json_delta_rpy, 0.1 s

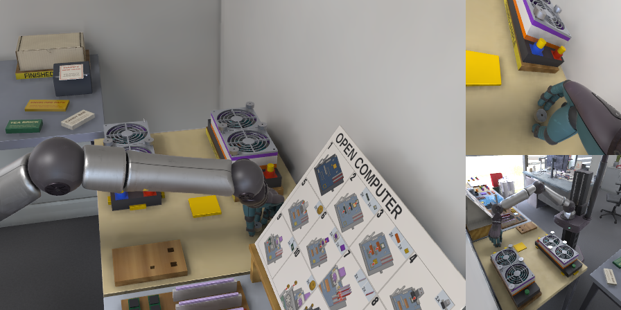R 724 -127 15, 0 0 -100, 78 63 0, 34, tips 15 22 124, 24 71 125, 6 71 125, -10 41 66, -21 39 60. Base. Camera 245 -1001 848, 36 76 -54, 91 -41 2

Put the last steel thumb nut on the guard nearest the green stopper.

{"arm": {"grip": 0.20, "thumb": {"thumb_x": 0.0, "thumb_y": 10.0, "thumb_z": 0.0}, "index": {"index_x": 0.0, "index_y": -10.0, "index_z": 0.0}, "middle": {"middle_x": 0.0, "middle_y": -10.0, "middle_z": 0.0}}}
